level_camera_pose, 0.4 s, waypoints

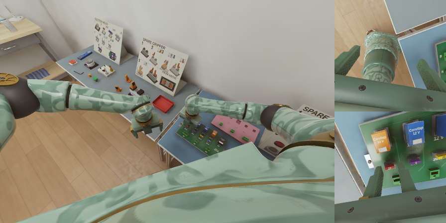R 124 642 337, 0 100 1, 79 0 -62, 29. L -90 544 246, 0 100 0, 95 0 30, 110. Base. Camera 701, 0 83 56, 100 0 0
R531660334500600501579500438029 L477636312500600500595500530110 B500500500

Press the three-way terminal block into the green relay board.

R545653336501600500579500438025 L477636311
